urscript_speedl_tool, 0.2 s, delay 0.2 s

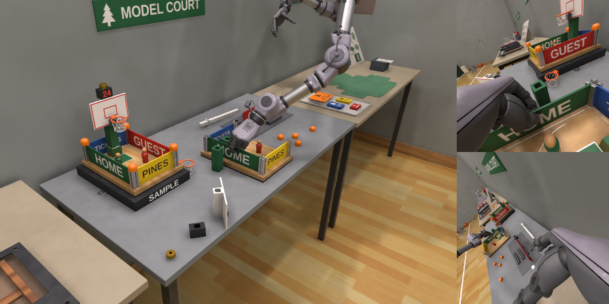R 318 343 2059, 33 48 -81, -90 43 -11, 96, tips 15 -12 123, 26 105 124, 5 106 125, -16 106 122, -40 102 103. L 27 669 1222, -28 95 15, 64 7 77, 0, tips 15 -41 124, 21 -54 125, 5 -54 125, -12 -42 56, -28 -39 51. Base. Camera 753, 0 49 87, 100 -1 0

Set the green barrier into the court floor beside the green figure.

speedl(in_tool([0.000, 0.000, 0.000, 0.00, 0.00, 0.00]), a=5) # right
rq_move(0) # right
set_thumb([0.000, 0.000, 0.000]) # right
set_index([0.000, 0.000, 0.000]) # right
set_middle([0.000, 0.000, 0.000]) # right
set_ring([0.000, 0.000, 0.000]) # right
set_little([0.000, 0.000, 0.000]) # right
speedl(in_tool([0.000, 0.001, 0.000, 0.00, 0.00, 0.00]), a=5) # left
rq_move(255) # left
set_thumb([-0.014, 0.086, 0.039]) # left
set_index([0.003, -0.046, 0.021]) # left
set_middle([0.000, -0.037, 0.020]) # left
set_ring([0.000, 0.000, 0.000]) # left
set_little([0.000, 0.000, 0.000]) # left
set_base([0.000, 0.000, 0.00])
